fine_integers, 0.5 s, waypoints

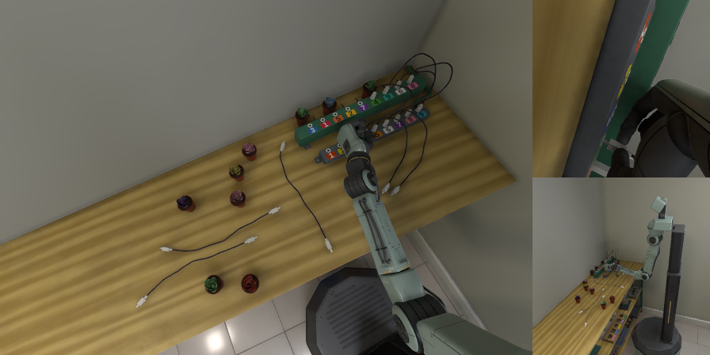R 658 -254 53, 26 -91 -33, 96 28 -1, 0, tips 22 42 129, 26 66 131, 8 55 75, -14 52 67. Base. Camera 347 191 840, 38 -8 -92, -45 -88 -11
65810,-25369,5335,11942,16106,-8658,0,2240,4152,12862,2593,6641,13109,789,5466,7501,-1358,5244,6685,0,0,0

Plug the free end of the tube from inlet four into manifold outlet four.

65769,-25423,4935,11950,16154,-8681,0,2621,6575,11456,2954,4359,11421,791,5464,7512,-1359,5168,6679,14,0,0
